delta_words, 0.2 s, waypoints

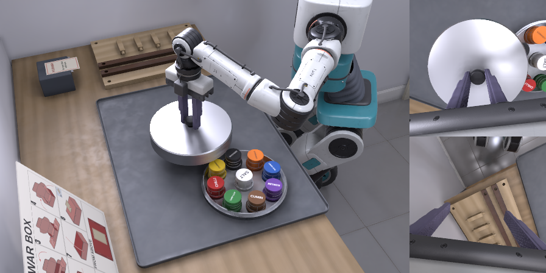R -31 730 1541, 0 100 0, -25 0 -97, 128. L -51 855 949, -1 100 0, 79 1 -61, 33. Base. Camera 983, -1 69 72, 100 1 0

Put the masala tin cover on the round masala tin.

R right 0 tipaway 0 L right 39 up 1 near 35 tipaway 0 close 33 B500500500
